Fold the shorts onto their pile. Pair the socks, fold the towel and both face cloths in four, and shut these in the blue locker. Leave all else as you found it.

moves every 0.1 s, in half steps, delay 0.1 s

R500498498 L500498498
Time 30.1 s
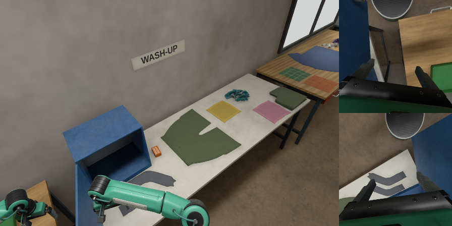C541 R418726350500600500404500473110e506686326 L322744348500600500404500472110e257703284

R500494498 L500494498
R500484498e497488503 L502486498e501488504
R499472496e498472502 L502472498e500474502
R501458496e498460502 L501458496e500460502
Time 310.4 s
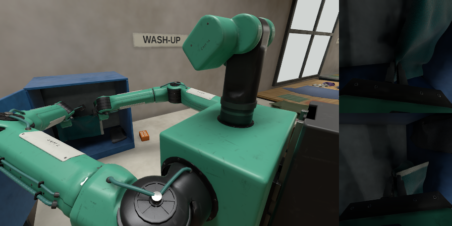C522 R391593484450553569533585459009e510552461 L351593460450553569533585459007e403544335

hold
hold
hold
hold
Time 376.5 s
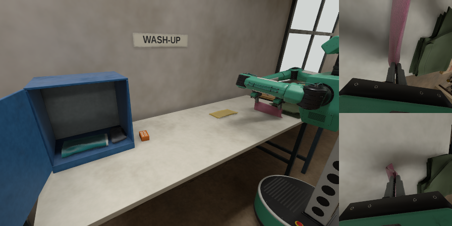C522 R717625631539589522578455544004e787554626 L744625584539589523578455544004e637554546

R471526482504500494500e446504490 L471526482502500493500
R473528481504500494500e448488487 L473526481504500494500
R473526481504500494500e445496486 L473526481504500494500
R473526481504500492500 L474526483504500494500
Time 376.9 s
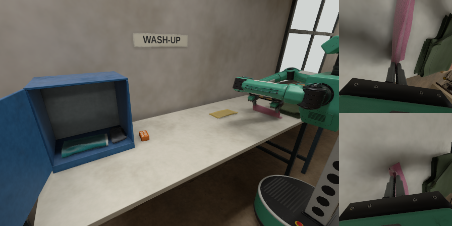C522 R711631627543587525576451543004e776554624 L738631581543587525576451543004e630560540

R474526483504500492500 L474528483504500492500
R474528485504500494500 L474528483504500492500
R474528483504500494500 L474528483504500492500e469520468
R476528483504500494500 L474528483504500494500e471522467
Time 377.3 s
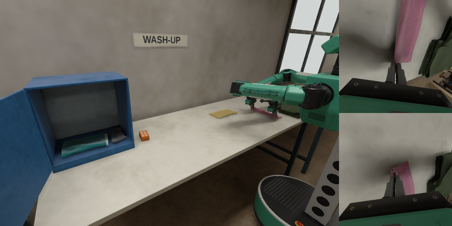C522 R706637624547584527573446541004e767557622 L732637578547584527573446542004e623566534

R476528483504500494500 L474528483504500494500e472524467
R476528483503500495500 L476528483502500493500e472528465
R476526485503498495500 L476526485502500493500
R486516490 L486516490
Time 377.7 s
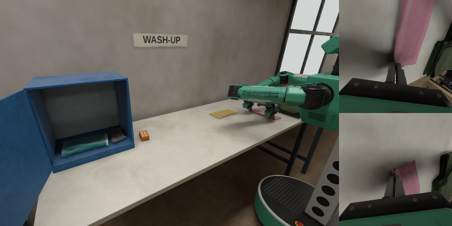C522 R700643621550582528571443540004e758562618 L726643575550582528571442541004e618570527

R496506495501500497500 L496504495502500499500
R502498499
hold
R502498499500500500510 L502498499500500500510
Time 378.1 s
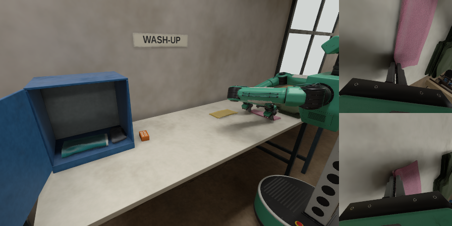C522 R699645620551581529570441540004e755564617 L725644574551581529570442540004e616572525

R499494498500500500507 L499496498500500500507
R499492498500500500511 L499492498500500500513
R499488498 L499490498
R501488497500500500511 L501490497502500499515
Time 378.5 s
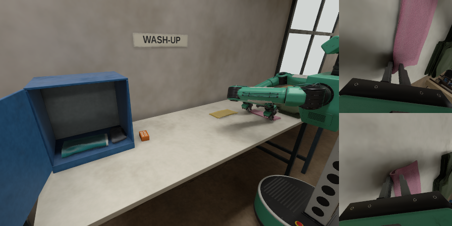C522 R698644620551581529570441540022e755563617 L725643574551581529570442540022e615572525

R501488497 L501490497
R499490496 L499490496500500500500
R491490492 L491490492
R483490487 L483490487
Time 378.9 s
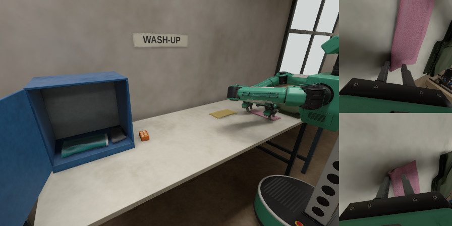C522 R698642620551581529570441540032e755562617 L724641573551581529570441540032e615571524

R478490484e470486485 L476490485e483482478
R479488486503502501500e469472483 L472486484500500500503e479474475
R489476493505512509500e492468494 L457474478497500505500
R505468496508522518503 L440464471495500510500
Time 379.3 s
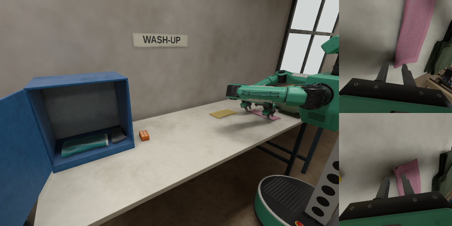C522 R693640617551581529571441539032e750559614 L719639570551581529570442540035e611567520

R515462500509528522500 L428458473492500513500
R518466498509530522500 L426460478492500513500
R518466498507532521500 L420460488492500513500e476442447
R520468498507532521504 L419464497492500513504e480446450
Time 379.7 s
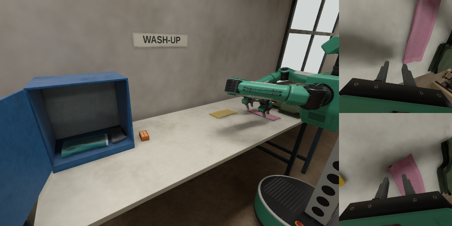C522 R696633617543587525585452519035e757553617 L704631565543586525575450543035e605556509

R524470496507532521500 L418466506492500513500
R525470494507532521500 L418470512494500513500
R527472493506532519500 L418474520494500513500
R529476491504532518504 L418478526492500513504
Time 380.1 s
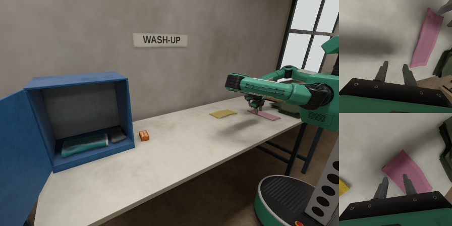C522 R700626616535591520594465496039e767549621 L686624567536591521579459545039e601547498

R532480490502534518500 L421482534492500513500
R532482490502534518500 L422486540494500514500
R534484487502534518500 L426490543494500514500e509486514
R535488485501534516503 L427492547492500513504e512486524
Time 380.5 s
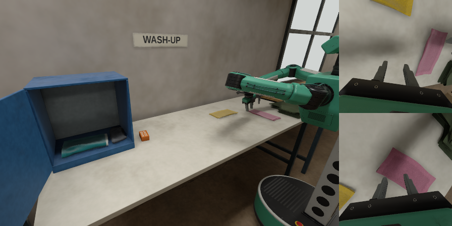C522 R706623614527595515594478473043e778547624 L669621574527595516583469547043e600545495

R534492483501534516500 L429494552492500513500
R534496483501534516500 L431498554494500514500
R534500481499534517500 L434502555494500514500
R536506480497534516504 L434506557494500514503
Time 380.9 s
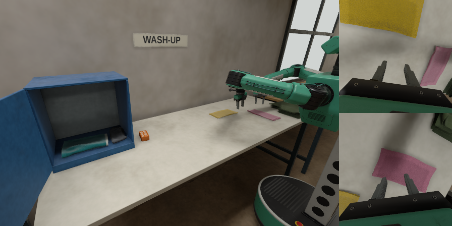C522 R713621611518598511586490450046e790547626 L654621585518598510585479548047e602542499

R533510479496534514500 L437510560494500513500
R529514480496534514500 L440512561494500513500
R525518479496534514500 L443516565494500514500e532506561
R522522478496536514504 L445520564494500514504
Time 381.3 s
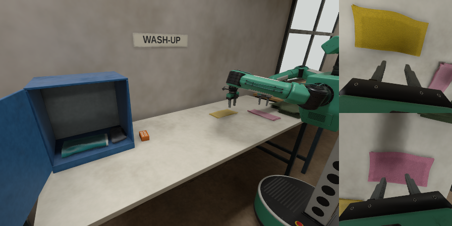C522 R719624607509599505572497431050e801550627 L640624598510599505586489549050e606544509

R520526479494536514500 L451528564494500514500
R515526481494532513500 L456532558495498512500
R507518489496520508500 L474522536497500509500
R503506495499508503500 L490508514499500504500
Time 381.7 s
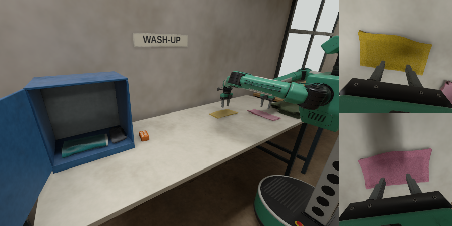C522 R723630603500600500554500416054e809555627 L630629610501600500587499550054e613547521

hold
hold
R499498498
hold
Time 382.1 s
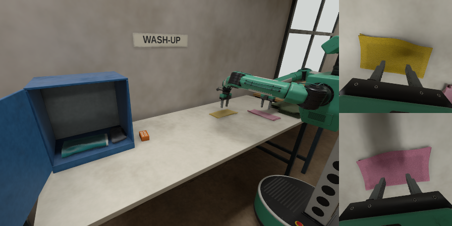C522 R723630603500600500552500415054e810556627 L630630611500600500587500549054e615548523

L501498497
R499500498
hold
R499498498
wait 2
R500516500 L499514498
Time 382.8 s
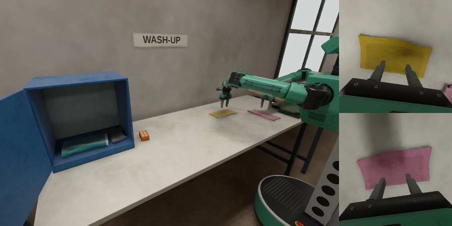C522 R723630603500600500553500415054e810556627 L630630611500600500587500549054e615548523

R498532501500502500500 L499530498
R496542499e488520502 L499540498
R494540500e486516502 L499540496
R496538501 L500540494
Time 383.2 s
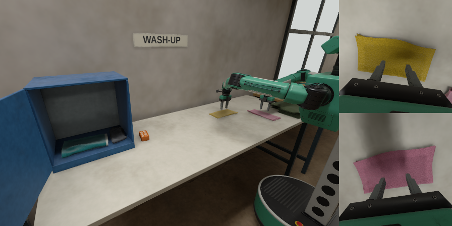C522 R722636603500600500552500414054e809559627 L630635611500600500587500549054e615551524

R496538499 L501536496
R497540499500502500500 L501540496
R497538499 L497536499
R498522501 L499522498
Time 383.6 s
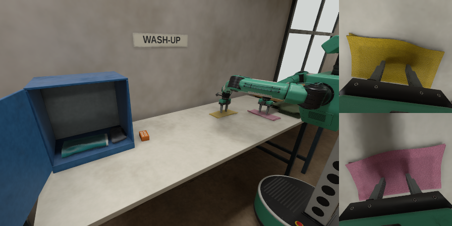C522 R721644604500600500552500414054e806563627 L630644611500600500587500549054e615555525

hold
R502506499
L499504498
R502504499500500500494 L499504498500500500494
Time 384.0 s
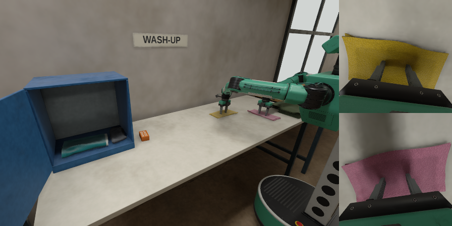C522 R721647604500600500551500414054e806564627 L629646611500600500587500549054e615557525

hold
hold
hold
R501504497500500500493 L499504498500500500494
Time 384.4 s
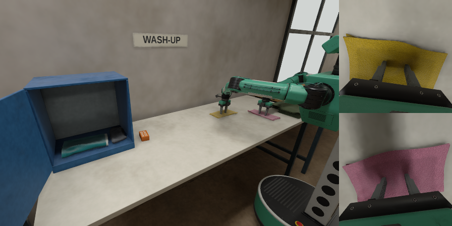C522 R721647604500600500551500414048e806564627 L629646611500600500587500549048e615557525

hold
R501506497500500500494 L499504498500500500493
hold
R502506499500500500494 L501504496500500500494
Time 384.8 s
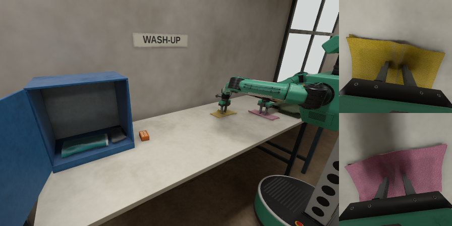C522 R721647604500600500551500414036e806564627 L629646611500600500587500549035e615557525

hold
R502506499
L499504498
R502506499500500500493 L499504498498498501494
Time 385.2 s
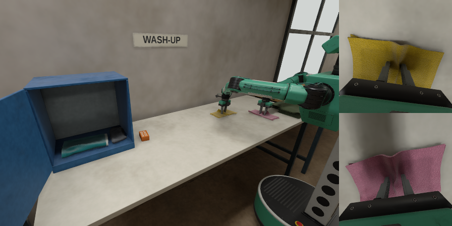C522 R721647604500600500551500414031e806564627 L629646611500600501587500549029e615557525

hold
L501504497500500500500
hold
R502506499500500500494 L501504496500500500494
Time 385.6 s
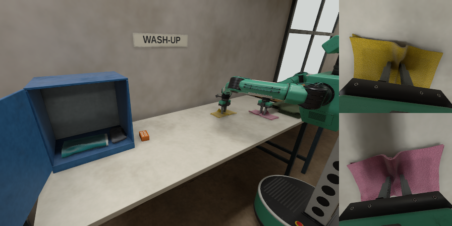C522 R721647604499600500551500414024e806564627 L629646611500600500587500549024e615557525

hold
hold
L499504498
R502506499499500498493 L499504498499500498493
hold
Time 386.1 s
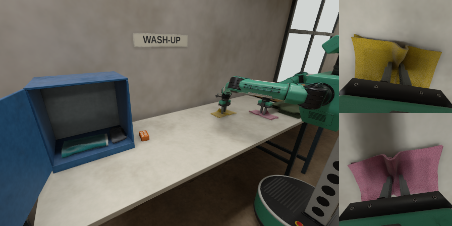C522 R721647604499600500551500414019e806564627 L629646611499600501587500550019e615557525

R502506499
hold
R502506499500500500494 L501504497498500501494
hold
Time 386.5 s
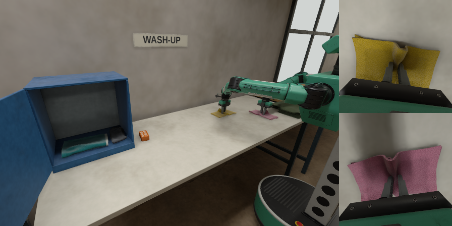C522 R721646604500600500551500414014e806564627 L629646611500600501587500549014e615557525

hold
hold
R502506499502500499495 L501504497500500500494
hold
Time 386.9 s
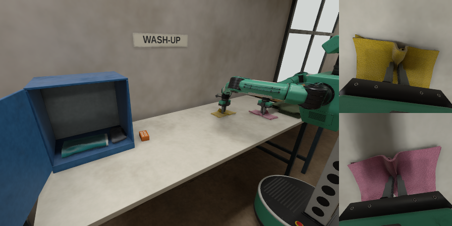C522 R721646604500600500551500414010e806564627 L629646611500600500587500549011e615557525

L499504498500500500495
L499504498500500500495
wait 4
R502484499 L501482497
R502460499 L501458497
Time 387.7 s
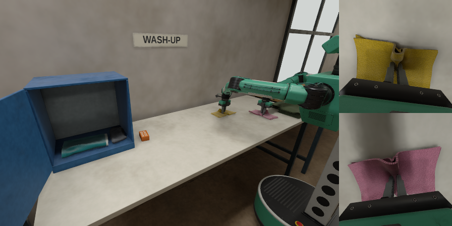C522 R721646604500600500551500414009e806564627 L629646611500600500587500549008e615557525

R502442499e507468502 L501440497
R501436497e506464500 L501436497e497484499
R501436497e506468498 L501436497e501470496
R500440500e506472498 L501440496e504464499
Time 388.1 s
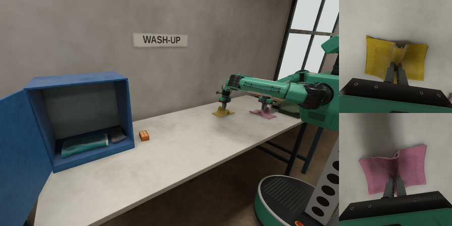C522 R721636604500600500551500414008e807559627 L629636611499600500587500549008e614552523

R501440502e501472497 L501438497
R499440503e501470497 L501440497
R499440503 L501440497
R497440505 L499440498
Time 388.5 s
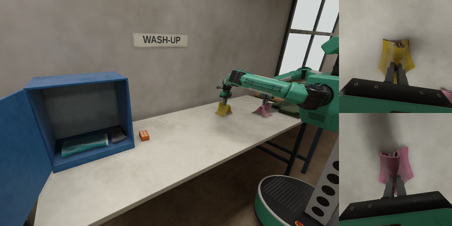C522 R721624605500600500551500414008e809552627 L630624611499600500587500549008e614544522

R496440508 L501440497
R494440508 L501440497
R493442511 L501440497
R493448511 L502444499
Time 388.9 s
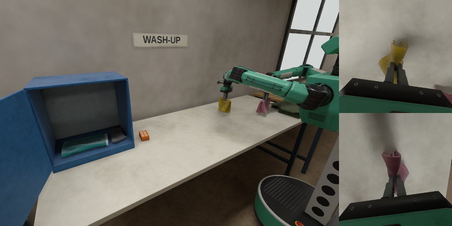C522 R720612607500600500551500414008e809547626 L629612610500600500587500549008e614539520

R496466508 L501464497
L501486497
hold
hold
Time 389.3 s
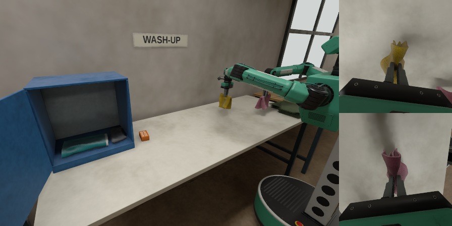C522 R718605608500600500551500414008e809544626 L629604610500600500587500549008e615536519

hold
hold
hold
hold
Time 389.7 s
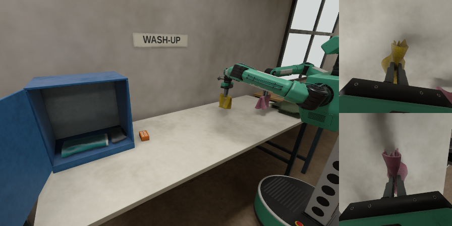C522 R718605608500600500551500414008e809544626 L629604610500600500587500549008e615536519

R501500497
hold
hold
hold
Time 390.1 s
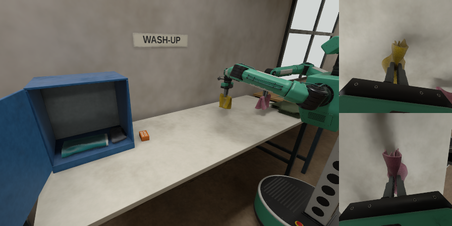C522 R718605608500600500551500414008e809544626 L629604610500600500587500549008e615536519

R501498497
hold
hold
hold
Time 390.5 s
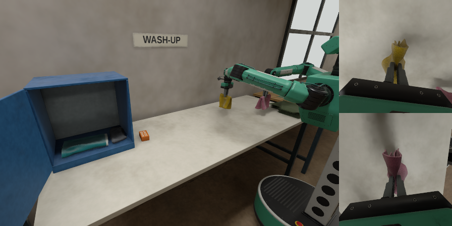C522 R719605608500600500551500414008e809544626 L629604610500600500587500549008e615536519

hold
hold
hold
hold
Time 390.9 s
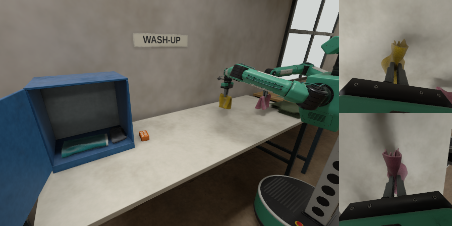C522 R719605608500600500551500414008e809544626 L629604610500600500587500549008e615536519

hold
hold
hold
hold
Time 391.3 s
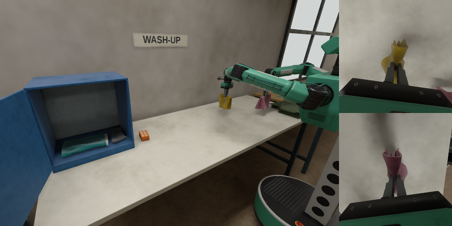C522 R719605608500600500551500414008e809544626 L629604610500600500587500549008e615536519

hold
hold
B500501500
B499505501
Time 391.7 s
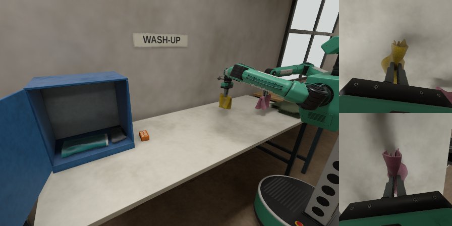C522 R719605608500600500551500414008e809544626 L629604610500600500587500549008e615536519

B498510501
B497515502
B497519503
B496524504
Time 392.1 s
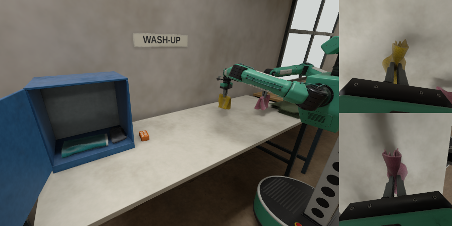C522 R715605605500600500552500414008e806544623 L626604607499600500587501550008e612536517

L499498498 B495529504
B494533505
B493537506
B492542507
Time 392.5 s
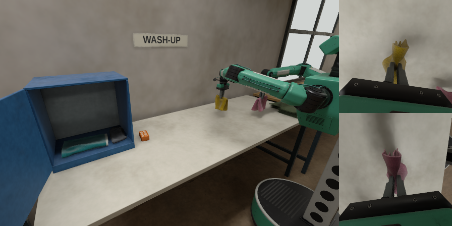C522 R704605596500600500553500415008e796544616 L615604597499600500586500551008e603536507

B492546507
B491549508
B491553508
L499498498500498500500 B490557509
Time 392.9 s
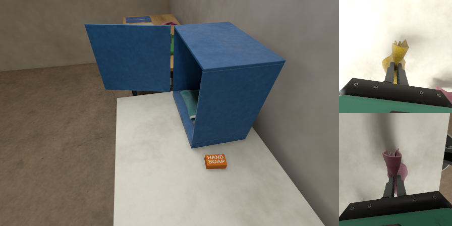C544 R551639106500600500403500476008e542577011 L580638190500600500521500402008e498569228

B489560509
B488562510
B488565511
B488568511
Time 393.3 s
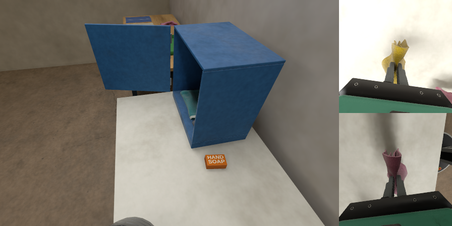C544 R541639132500600500403500474008e534577037 L567638218500600500524500403008e485569253

B487571511
B487573511
L496498501 B486574512
B486575512
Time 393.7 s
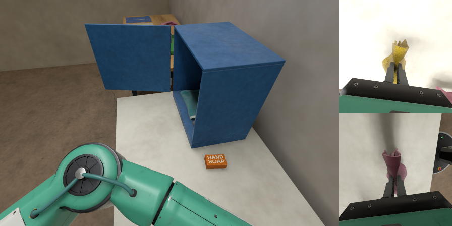C544 R527639164500600500404500471008e524577068 L551638250500600500528500404008e468569282

B486576512
B486577512
B486577512
B485578512
